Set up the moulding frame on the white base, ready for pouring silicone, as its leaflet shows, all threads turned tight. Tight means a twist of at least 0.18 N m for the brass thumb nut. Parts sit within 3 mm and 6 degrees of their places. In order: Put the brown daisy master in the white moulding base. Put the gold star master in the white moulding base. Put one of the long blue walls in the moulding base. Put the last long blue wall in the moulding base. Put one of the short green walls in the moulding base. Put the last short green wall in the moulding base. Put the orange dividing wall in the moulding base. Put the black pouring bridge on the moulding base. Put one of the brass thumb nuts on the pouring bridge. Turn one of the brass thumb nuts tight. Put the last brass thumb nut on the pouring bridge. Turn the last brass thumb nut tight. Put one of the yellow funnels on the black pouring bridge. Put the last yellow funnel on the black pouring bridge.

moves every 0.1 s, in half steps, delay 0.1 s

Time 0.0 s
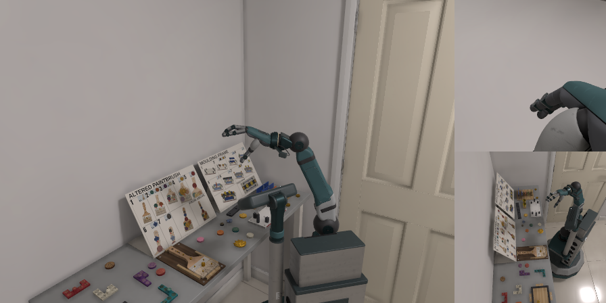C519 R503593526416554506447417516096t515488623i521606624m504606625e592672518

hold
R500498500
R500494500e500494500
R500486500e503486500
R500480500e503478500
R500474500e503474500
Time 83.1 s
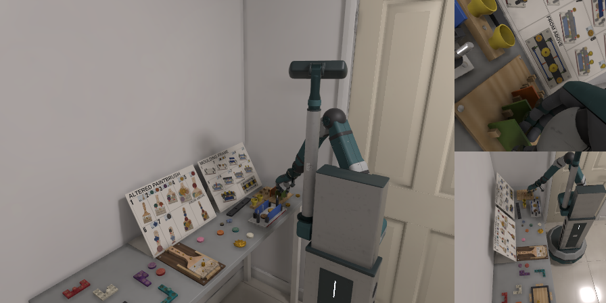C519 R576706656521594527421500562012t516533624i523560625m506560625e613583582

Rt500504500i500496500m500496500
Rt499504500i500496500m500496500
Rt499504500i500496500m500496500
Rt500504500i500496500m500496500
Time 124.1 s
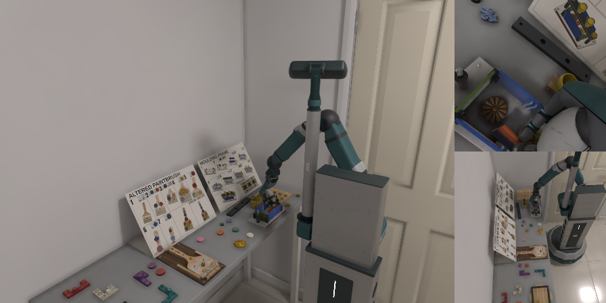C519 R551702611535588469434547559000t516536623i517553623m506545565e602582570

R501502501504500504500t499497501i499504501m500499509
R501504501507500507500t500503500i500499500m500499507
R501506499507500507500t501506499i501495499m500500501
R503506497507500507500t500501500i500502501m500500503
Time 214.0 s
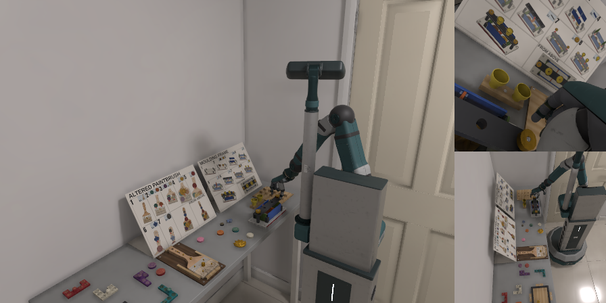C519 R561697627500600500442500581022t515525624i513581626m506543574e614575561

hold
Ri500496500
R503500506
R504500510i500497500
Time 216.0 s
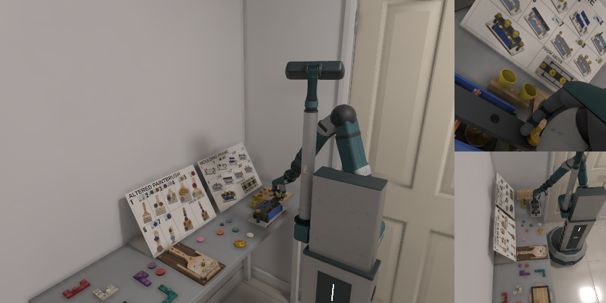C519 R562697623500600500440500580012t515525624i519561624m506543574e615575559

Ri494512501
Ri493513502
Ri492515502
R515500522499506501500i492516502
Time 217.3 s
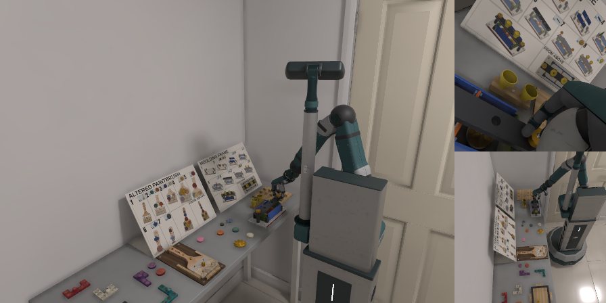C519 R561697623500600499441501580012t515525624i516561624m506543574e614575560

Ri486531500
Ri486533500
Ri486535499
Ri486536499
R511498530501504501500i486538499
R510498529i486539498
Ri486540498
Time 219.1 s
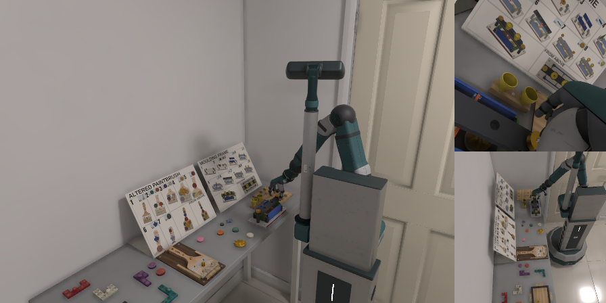C519 R560696623500600500439500579030t515525624i511597624m506543575e614575559

Ri504472501
hold
R500494500t500490500i501504499
R500480500
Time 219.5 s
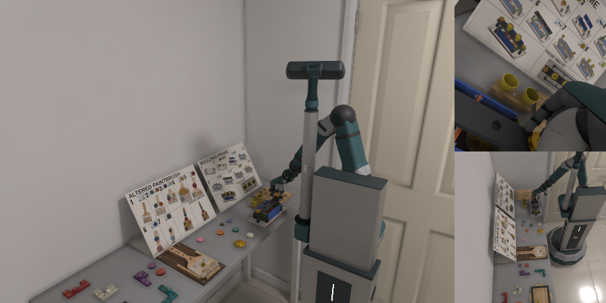C519 R560696623500600500439500579020t515523624i515572625m506543574e614575559

R490474504503492497500
R473480509509482495500t500497500i500502500
R451490515515468489500
R428494522521456484500
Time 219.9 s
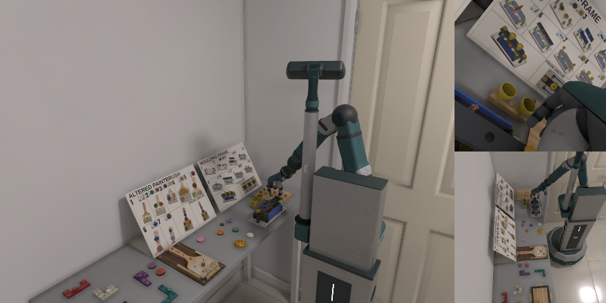C519 R554692625504600506429498570031t515515624i515578625m506543574e614575558

R414496527526448481500
R408502527532444482500
R417512522529450484500
R436518516522464488500
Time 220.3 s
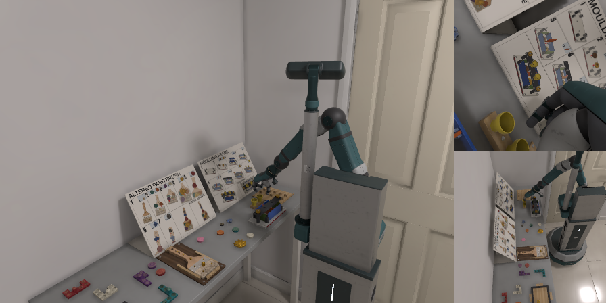C519 R536692632511595529407499538031t515515624i515578625m506543575e603579565

R458524511515476492500
R479528503509488498500
R492524500
R499512499
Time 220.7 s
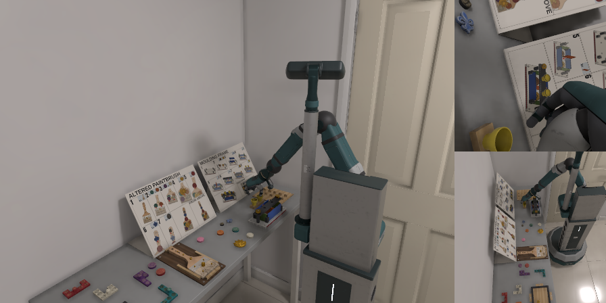C519 R531697634511592537404500527031t515515624i515578625m506543575e598583568

hold
hold
hold
R499510499
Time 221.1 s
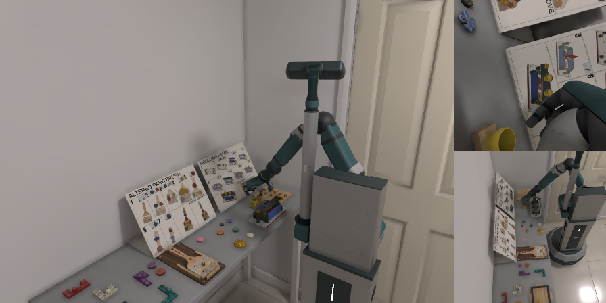C519 R531698634510592537404500527031t515515624i515578625m506543575e598583569

R500520497
R501526499
R501526499
R500522500
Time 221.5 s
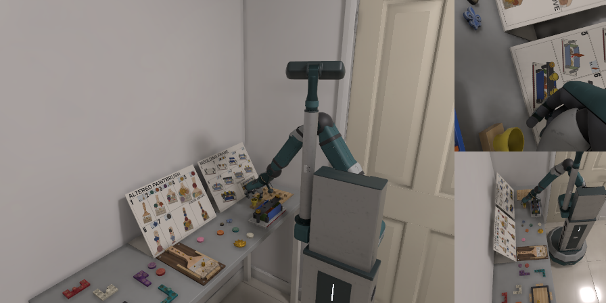C519 R531703634510592537404500527031t515515624i515578625m506543575e595585571

R500518500t500506500i500495500
R500512500
Rt500505500i500495500
R500502500t500504500i500496500
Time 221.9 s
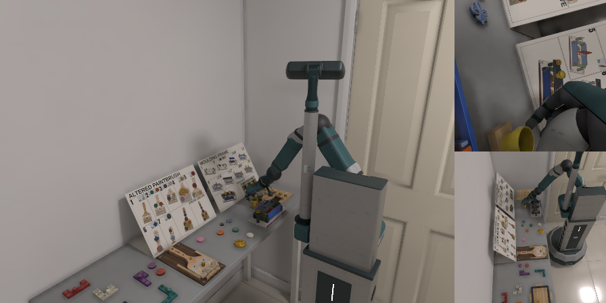C519 R531706634510592537404500527024t515520624i515574625m506543574e594586572

Rt500504500i500496500
Ri500496500
Rt500504500i500496500
Rt500502500i500498500m500500499
Rt500506499i500494499m500500497
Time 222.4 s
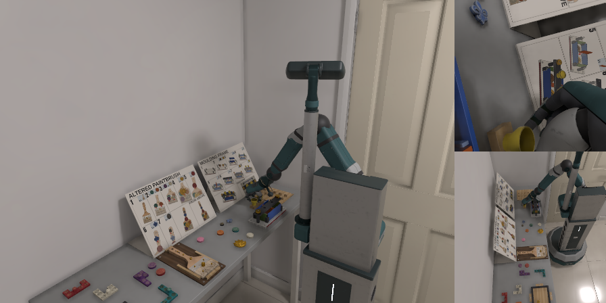C519 R531706634510592537404500527019t515523625i515571626m506543574e594587572

R501496499t500507498i500493498
R501478499t501509498i501491498m500500497
R506458500m500500497
R524444500500502500500t500508499m500500497
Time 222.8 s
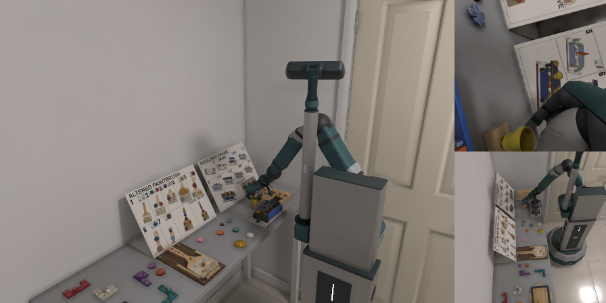C519 R531701634510592537404500527018t516524624i515570625m506543570e596584570

R545436499500506500500m500500497
R572430499500512500500m500500497
R595430497499516499500
R606434498499518499500m501500497
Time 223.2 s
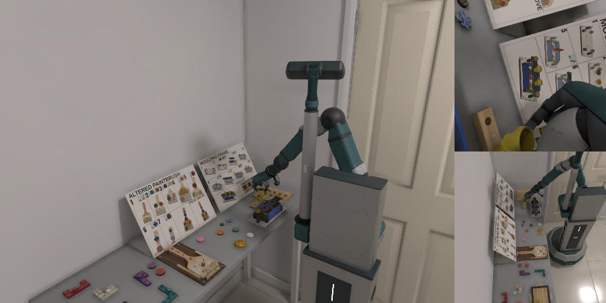C519 R545687633513592536406500535018t515524624i515570625m506543567e610576560

R606444500500518500500
R585460501501516499500
R559474503499510499500m500501498
R534486504
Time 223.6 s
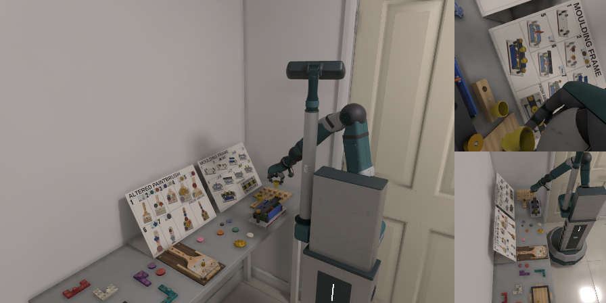C519 R563678632517592535410499544018t515524624i515570625m507543564e622572549

R514496503499502499500
hold
hold
hold
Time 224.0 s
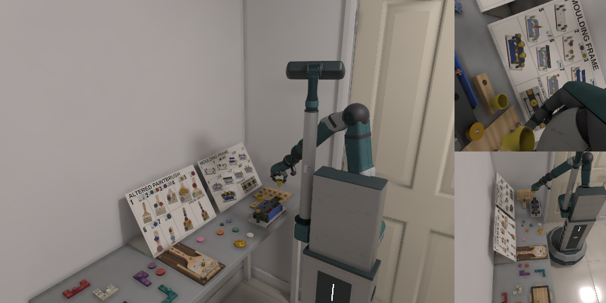C519 R564677632518592534411500545018t515524624i515570625m507544563e623572549

hold
R501498501
R500498503
hold
R501500501500500500500
hold
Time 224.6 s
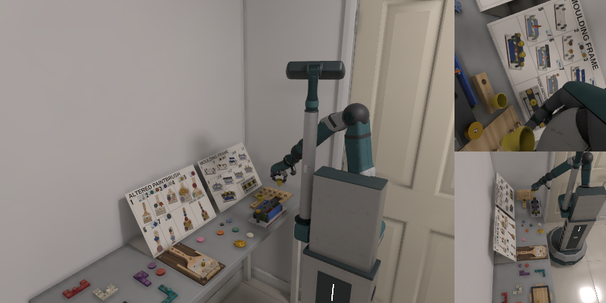C519 R565677633518592534411500546018t515524624i515570625m507544563e623572549

hold
B496500500
B483500500
B468500500
B459500500
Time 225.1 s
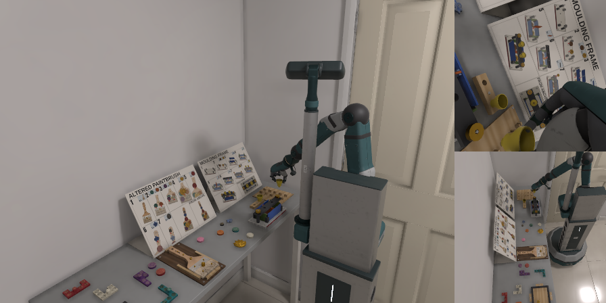C519 R563677631518592534411500546018t515524624i515570625m507544563e621572547

B459500500
B469500500
B485500500
hold
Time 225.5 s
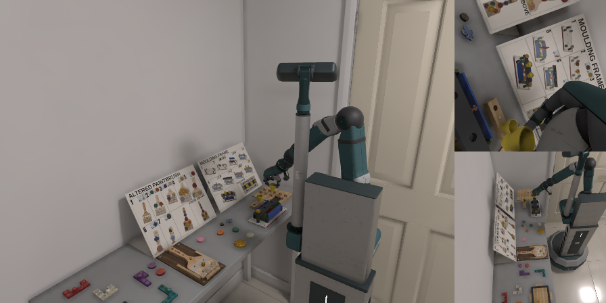C519 R552677617518592535411500546018t515524624i515570625m507544563e610572533

hold
hold
hold
hold
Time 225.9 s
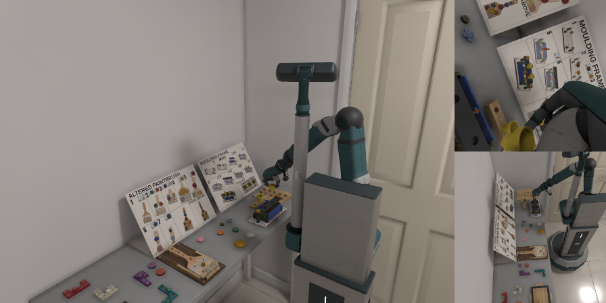C519 R552677617518592534411500546018t515524624i515570625m507544563e611572533

hold
R499524499
R499546496
R500554497
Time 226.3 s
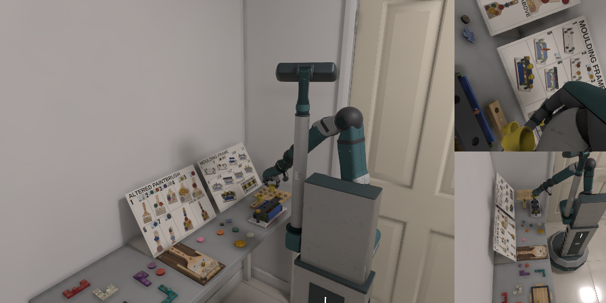C519 R552680617518592534411500545018t515524624i515570625m507544563e608572536

R500548497
R499528499
hold
hold
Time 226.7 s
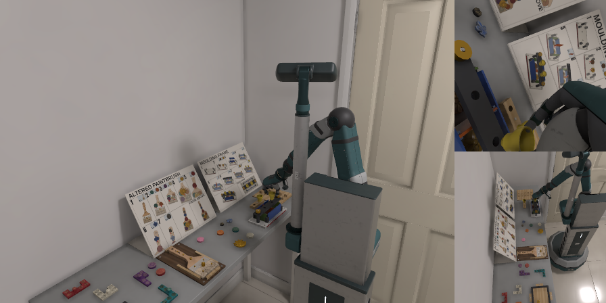C519 R552688617518592534411500545018t515524624i515570625m507544563e605573540

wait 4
R499500499
hold
hold
hold
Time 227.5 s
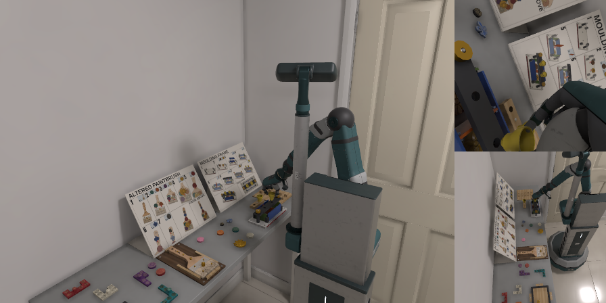C519 R552688617517592534411500545018t515524624i515570625m507544563e605573540

R501504499
R501508499
R501510499
R500510500
R500510500
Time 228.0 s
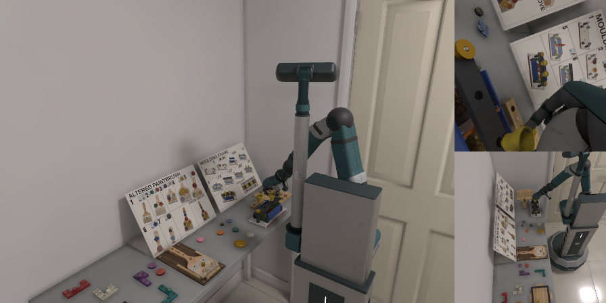C519 R552690616518592534411500545018t515524624i515570625m507544563e604574542

R500508500
R500508500
R500510500
R500510500
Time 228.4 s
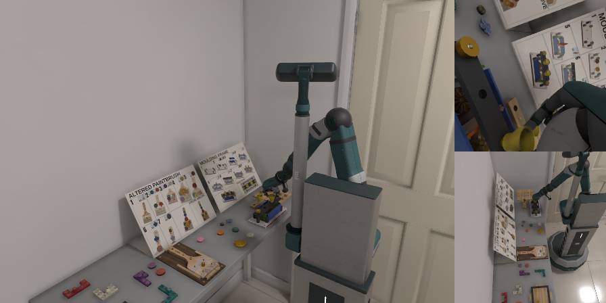C519 R552692617518592534411500545018t515524624i515570625m507544563e603574543

R501508499
hold
hold
hold
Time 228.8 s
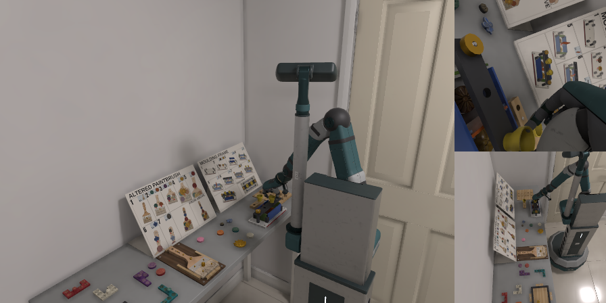C519 R552693616518592534411500545019t515524624i515570625m507544563e603575544

Rt500504499i500496499
Rt501500500i500499500
Rt500498500i500502500
Rt500496500i500504500
Rt500492500i500507500m500499503
Rt500494500m500500506
Ri500503500m500500506
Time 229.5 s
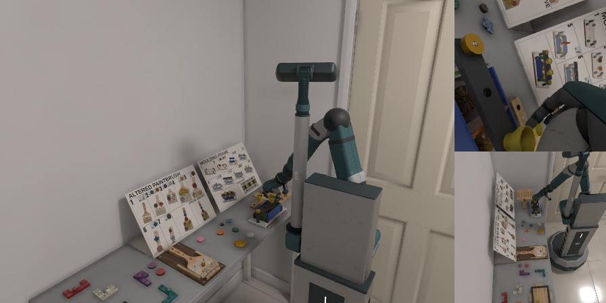C519 R552693616518592534411500545028t515517625i515577625m507543566e603575544

Rm499500506
R499492501t500499500m499500505
R499478501i500501500m500500504
R495466510
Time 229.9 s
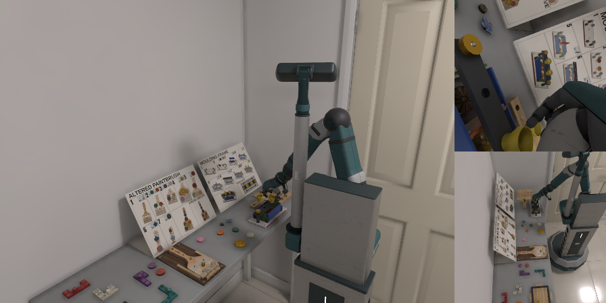C519 R552691617518592534411500545030t515516624i515578625m506544573e604574542

R487462528
R477468551500502500500m500500501
R467478574500504500500
R462492583
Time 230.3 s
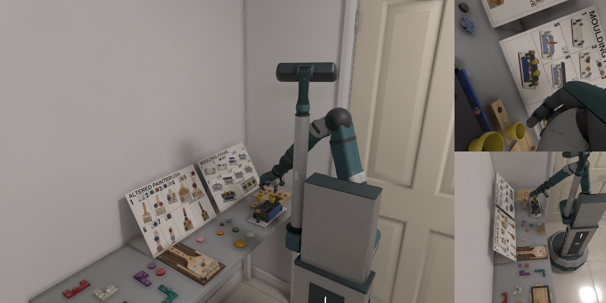C519 R547685627518592534412500547030t515516624i515578625m506544574e602575545

R464510582501504501500
R469532572
R475552558
R483556537
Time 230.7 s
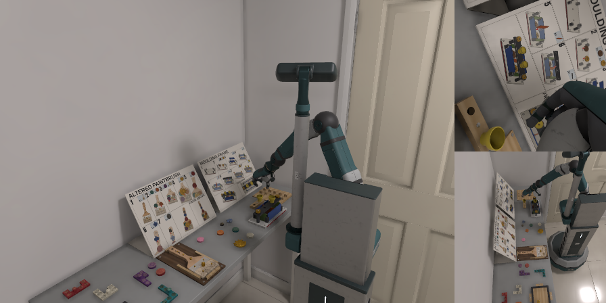C519 R540691643519592533413500549031t515516624i515578625m506544574e594582559

R492548518501500501500
R498532504
R500514500
R500504500500500500500
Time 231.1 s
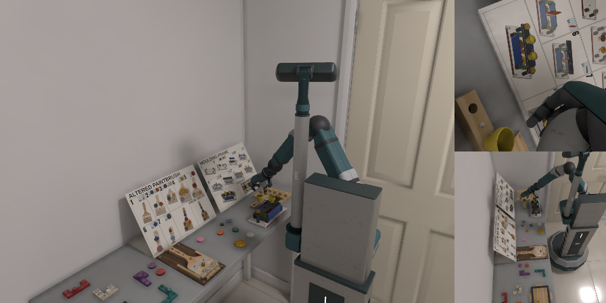C519 R539698645519592534413500549031t515516624i515578625m506544574e591586564

hold
hold
R500510497
R500520497
R500526497
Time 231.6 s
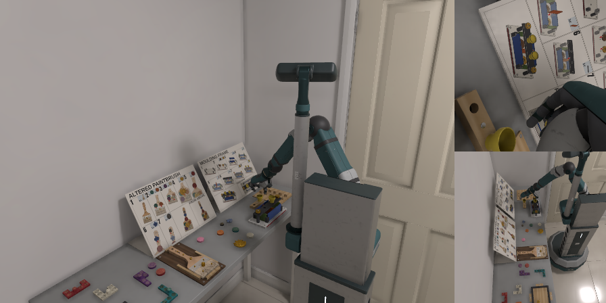C519 R539699645519592534413500549031t515516624i515578625m506544574e591586564

R500526497
R500522500
R500518500t500505500i500495500
R500512500
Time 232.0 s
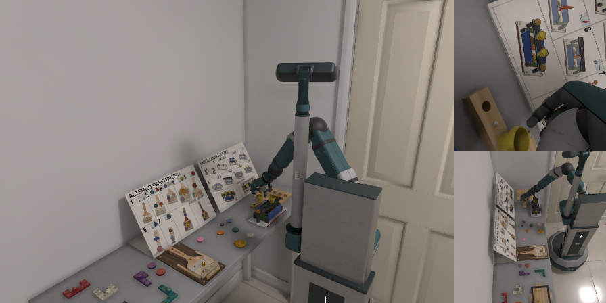C519 R539705645519592534413500549030t515516624i515578625m506544574e589589567

Rt500505500i500495500
R500500500t500505500i500495500
R500500500t500504500i500495500
Rt500504500i500495500
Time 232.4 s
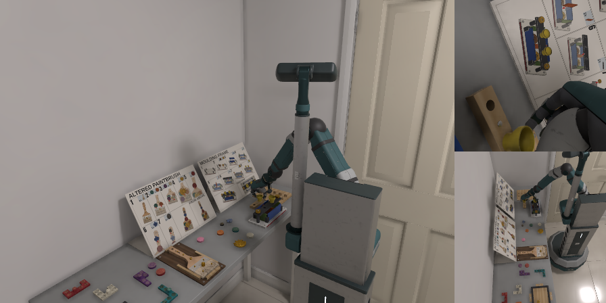C519 R539706645519592534413500549021t515522625i515572625m506544574e588590568

Rt500501500i500498500
R501496499t500504499i500497499m500500499
R501480499t501508498i501493498m500500497
R500460497
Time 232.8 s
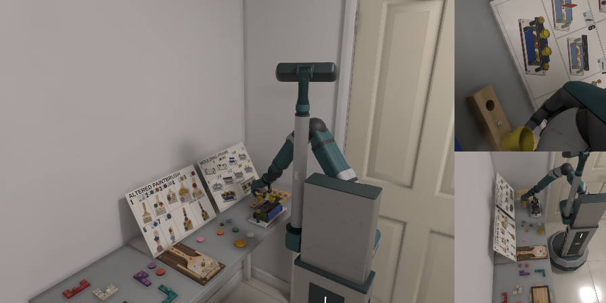C519 R539704645519592534413500549018t515524624i515570625m506544573e589589567

R501438483500498500500t500508499i501492499m500500497
R501422466500496500500m500500497
R504412451500494500500m500500497
R504414439500494500500m500500497
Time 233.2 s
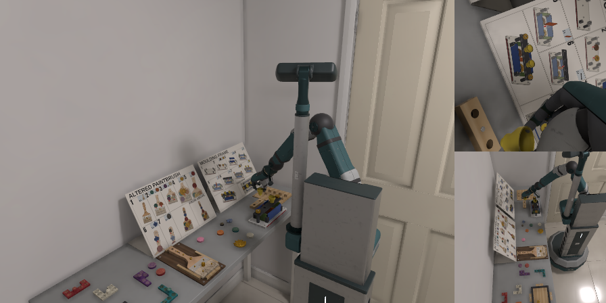C519 R539691640518592535412500547018t515524625i515569625m507544570e593583559

R505436422499492499500
R504462404499488499500t501508498m500500497
R505490393500486500500
R505510387500484500500m500500497
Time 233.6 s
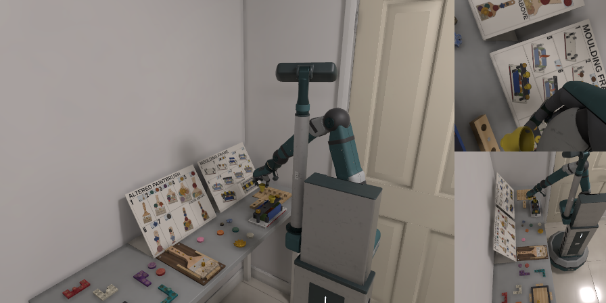C519 R541679619515592537408499539017t515524624i515569625m507544566e604573539

R503526402499486499500
R500534426497488500500
R499538457m500501498
R499534482
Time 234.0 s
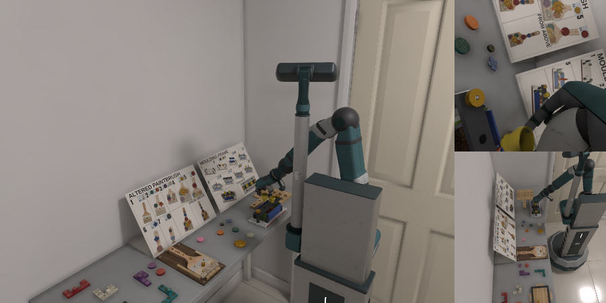C519 R541685603512592537405499531018t515524624i515569625m507544564e607572535

R499522493499498499500
hold
hold
hold
R499500499
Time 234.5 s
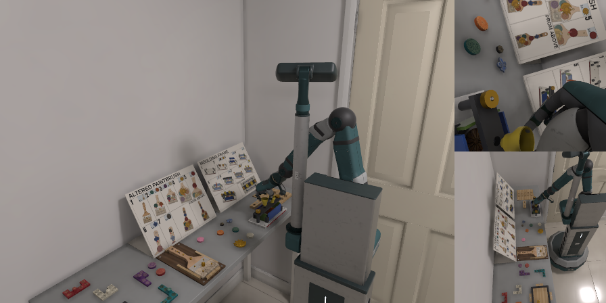C519 R541688603512592537405500530018t515524624i515569625m507545562e605573536

R496502498
R499504499
R500506500
R500508500
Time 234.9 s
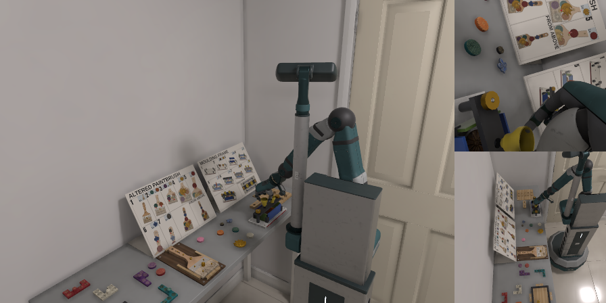C519 R541689602512592537405500530018t515524624i515569625m507545562e605573536

R500510500
R500510500
R500508500
R501508499
